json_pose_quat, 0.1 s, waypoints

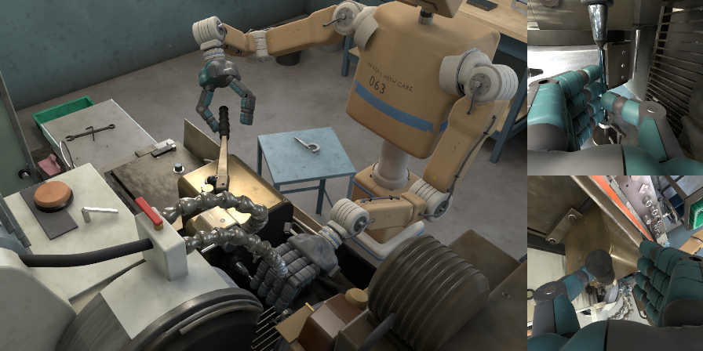R 510 -258 287, 20 64 -74, -77 57 28, 68, tips 0 -45 179, 43 49 184, 14 49 184, -14 49 184, -43 49 184. L 725 217 138, 90 3 -43, -43 -1 -90, 0, tips 0 -9 167, 43 -33 183, 14 -33 183, -14 -33 183, -43 -33 183. Camera 1210 739 1152, -48 -57 -66, -78 63 2
{"right": {"position": [0.510, -0.258, 0.287], "rotation": [0.235, -0.375, 0.855, 0.269], "gripper": 0.068, "thumb": [0.000, -0.045, 0.179], "index": [0.043, 0.049, 0.184], "middle": [0.014, 0.049, 0.184], "ring": [-0.014, 0.049, 0.184], "little": [-0.043, 0.049, 0.184]}, "left": {"position": [0.725, 0.217, 0.138], "rotation": [0.385, -0.605, 0.589, -0.373], "gripper": 0.000, "thumb": [0.000, -0.009, 0.167], "index": [0.043, -0.033, 0.183], "middle": [0.014, -0.033, 0.183], "ring": [-0.014, -0.033, 0.183], "little": [-0.043, -0.033, 0.183]}}

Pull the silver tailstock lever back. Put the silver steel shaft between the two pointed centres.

{"right": {"position": [0.513, -0.258, 0.289], "rotation": [0.235, -0.378, 0.854, 0.268], "gripper": 0.065, "thumb": [0.000, -0.042, 0.179], "index": [0.043, 0.048, 0.184], "middle": [0.014, 0.048, 0.184], "ring": [-0.014, 0.048, 0.184], "little": [-0.043, 0.048, 0.184]}, "left": {"position": [0.724, 0.217, 0.138], "rotation": [0.387, -0.605, 0.589, -0.371], "thumb": [0.000, -0.024, 0.156], "index": [0.043, -0.025, 0.181], "middle": [0.014, -0.025, 0.181], "ring": [-0.014, -0.025, 0.181], "little": [-0.043, -0.025, 0.181]}}
